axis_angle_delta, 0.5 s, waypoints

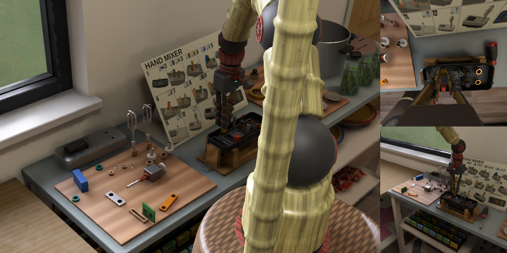R 531 -478 131, 0 0 -100, -8 -100 0, 17. Base. Camera -300 695 1038, 53 -64 -55, -75 -66 5

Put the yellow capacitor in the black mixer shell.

position: 0.1 0.2 0.1; gripper: 1.0
base: 0.0 0.0 0.0
